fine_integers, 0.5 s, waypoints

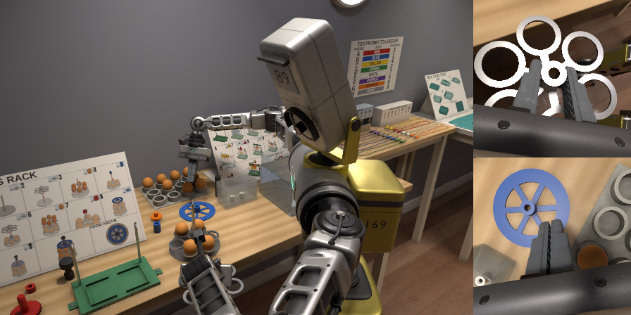R 446 -417 989, 12 45 -88, 97 -24 0, 1. L 304 92 988, 3 -72 -70, -100 -3 0, 23. Base. Camera 197 770 1617, 6 -91 -41, -100 -7 0
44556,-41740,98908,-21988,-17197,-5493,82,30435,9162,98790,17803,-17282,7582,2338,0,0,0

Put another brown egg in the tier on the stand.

46992,-46829,97815,-22260,-16920,-5563,3512,30426,9165,98828,17798,-17279,7588,0,1,-4,0
